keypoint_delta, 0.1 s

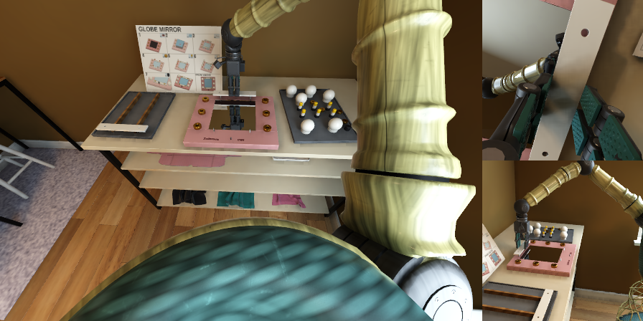R -33 446 777, -1 100 1, 4 -1 100, 35. Base. Head -19 52. Camera 521, 0 79 61, 100 0 0

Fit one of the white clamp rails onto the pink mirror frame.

R502502499501501508500501489 B500500500 E500500
